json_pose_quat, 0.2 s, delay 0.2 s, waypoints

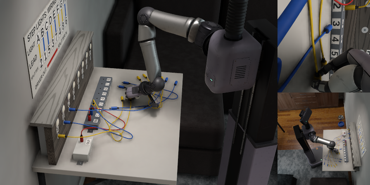R 346 -349 12, -4 -61 -79, 99 -15 6, 1, tips 11 30 104, 13 50 106, 6 37 54, -8 34 49. Base. Camera 782 1289 1213, -23 -79 -57, -96 27 2
{"arm": {"position": [0.346, -0.349, 0.012], "rotation": [0.231, 0.723, 0.611, -0.226], "gripper": 0.001, "thumb": [0.011, 0.030, 0.104], "index": [0.013, 0.050, 0.106], "middle": [0.006, 0.037, 0.054], "ring": [-0.008, 0.034, 0.049]}, "base": [0.000, 0.000, 0.000]}

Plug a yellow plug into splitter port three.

{"arm": {"position": [0.351, -0.349, 0.049], "rotation": [0.229, 0.720, 0.614, -0.230], "gripper": 0.000, "thumb": [0.013, 0.040, 0.101], "index": [0.015, 0.037, 0.102], "middle": [0.006, 0.038, 0.053], "ring": [-0.008, 0.035, 0.048]}, "base": [0.000, 0.000, 0.001]}
